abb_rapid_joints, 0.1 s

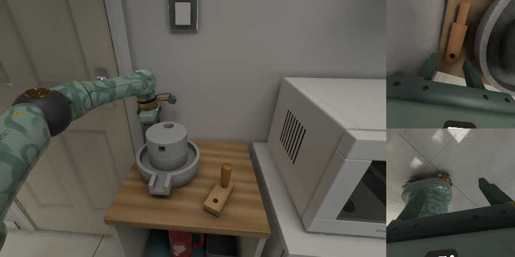R joints 27 -13 21 101 84 164 80, 422 -288 605, -22 0 -97, 0 -100 0, 110. L joints 114 51 -106 51 128 -90 -36, 663 492 849, 17 -3 -99, -87 -47 -13, 53. Torso joints 176. Base. Head 32 30. Camera 220 48 1231, 73 46 -51, 53 -85 0
T_ROB_R: MoveAbsJ [26.9,-12.6,20.7,101.4,84.0,164.2,80.0], vmax, fine, tool0;
T_ROB_R: g_MoveTo 110.0;
T_ROB_L: MoveAbsJ [114.3,50.9,-105.8,51.4,128.5,-90.3,-36.4], vmax, fine, tool0;
T_ROB_L: g_MoveTo 53.5;
Set_torso [175.8];
Set_base [0.0,0.0,0.0];
Set_head [32.2,30.5];

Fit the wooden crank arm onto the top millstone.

T_ROB_L: MoveAbsJ [111.8,51.1,-105.3,51.6,127.0,-87.4,-37.5], vmax, fine, tool0;
Set_base [0.0,-0.1,0.0];
